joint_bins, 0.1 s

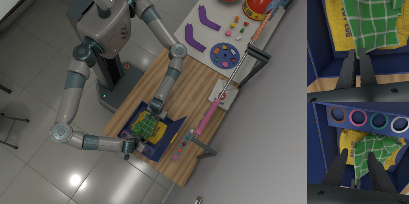R joints 90 72 -105 100 -74 59 -68, 568 -413 170, 11 38 -92, -99 5 -10, 42. L joints 79 -14 -97 70 76 -79 -4, 566 -237 125, 11 -5 -99, -99 0 -11, 8. Torso joints 778. Base. Camera 709 -545 1586, -15 26 -95, 84 55 1

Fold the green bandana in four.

129 130 130 127 136 133 124 83 132 127 129 129 134 123 129 8 128 128 128 128
